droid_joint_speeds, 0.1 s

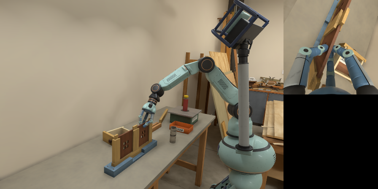R joints -32 29 92 43 38 -1, 457 426 180, 5 59 -80, 100 -2 5, 1, tips 0 -16 145, 5 2 147, -5 1 147. Torso joints 274. Base. Camera -168 1363 617, 55 -81 -21, -82 -57 3

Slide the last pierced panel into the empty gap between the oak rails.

[0.01, 0.02, -0.01, 0.01, 0.00, -0.02, 0.72, 0.000, 0.000, 0.000, 0.000, 0.000, 0.000, 0.000, 0.000, 0.000, 0.000, 0.000, 0.000, 0.00]
